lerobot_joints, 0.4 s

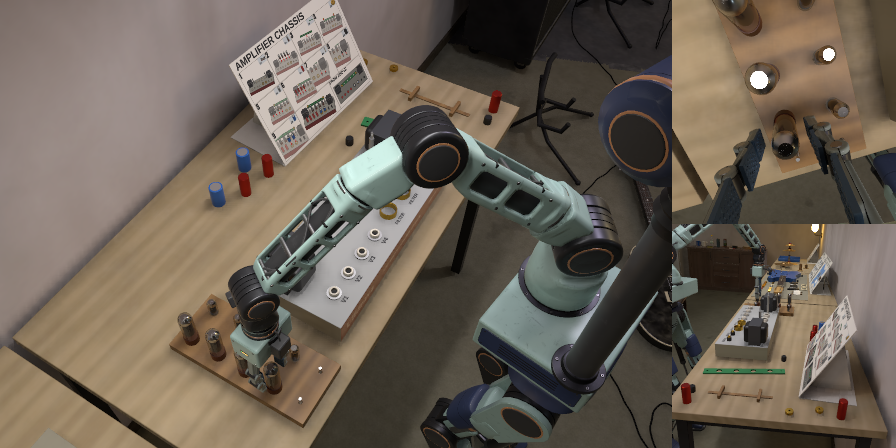R joints -41 47 18 88 -18 48 59, 364 445 918, 0 0 -100, 11 -99 0, 51. Torso joints 415. Base. Camera -78 752 2040, 41 -46 -79, -75 -66 0
{"j1.pos": -40.9, "j2.pos": 47.0, "j3.pos": 18.1, "j4.pos": 88.4, "j5.pos": -18.2, "j6.pos": 47.6, "j7.pos": 59.5, "grip.pos": 37, "t1.pos": 414.8, "forward.pos": 0.0, "left.pos": 0.0, "turn_left.pos": 0.0}

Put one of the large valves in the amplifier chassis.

{"j1.pos": -40.9, "j2.pos": 47.1, "j3.pos": 18.1, "j4.pos": 88.5, "j5.pos": -18.2, "j6.pos": 47.5, "j7.pos": 59.4, "grip.pos": 14, "t1.pos": 414.8, "forward.pos": 0.0, "left.pos": 0.0, "turn_left.pos": 0.0}
